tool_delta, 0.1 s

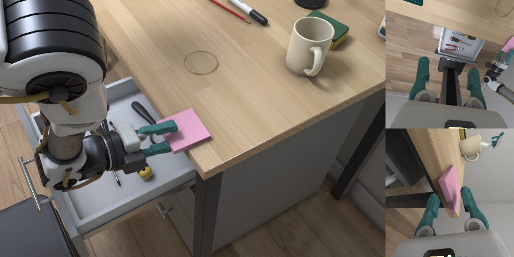R -40 580 432, 86 23 46, 20 -97 11, 40. L -213 324 707, 0 100 0, 51 0 -86, 72. Camera 1336, 1 79 62, 100 -1 0

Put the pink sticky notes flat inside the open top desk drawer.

R500503506499499500500 L500500500
